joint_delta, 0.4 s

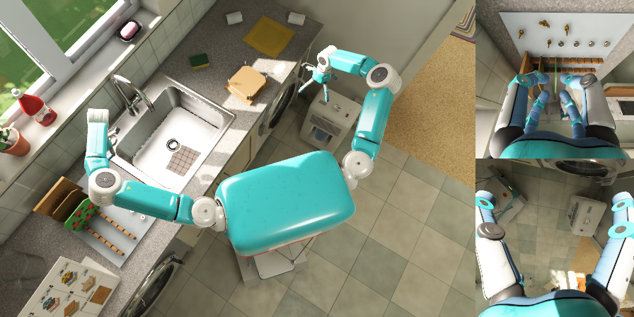R joints 99 62 -122 78 120 -59 108, 529 -390 121, 0 0 -100, 7 -100 0, 126, tips 0 -93 110, 91 0 111, 0 92 111, -92 0 111. L joints 101 85 -113 78 -86 98 -89, 403 620 248, -32 38 -87, -14 -92 -35, 29, tips 0 21 123, 21 0 123, 0 -21 123, -21 0 123. Torso joints 560. Base. Camera -198 198 1438, 35 -8 -93, -29 -96 -3

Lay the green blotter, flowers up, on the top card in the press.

Rt500500500i502500499m500501500r499500499 L484601490538454468445501t500500501i500500500m500500500r499500499
